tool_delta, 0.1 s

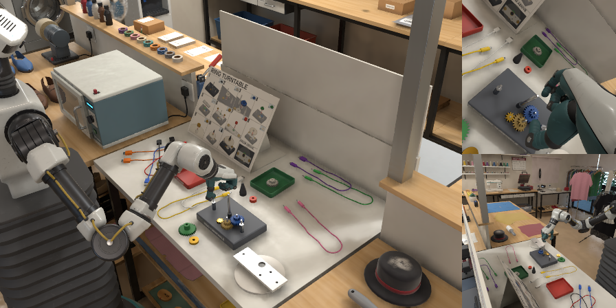R -77 945 1208, -1 100 0, 65 1 76, 26, tips 16 19 107, 16 76 108, 6 43 74, -10 40 66, -22 39 59. Camera 1955, -2 55 83, 100 5 0

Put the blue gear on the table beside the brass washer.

R467526509500500490494t501503499i501495500m501500501r500500500l500500500
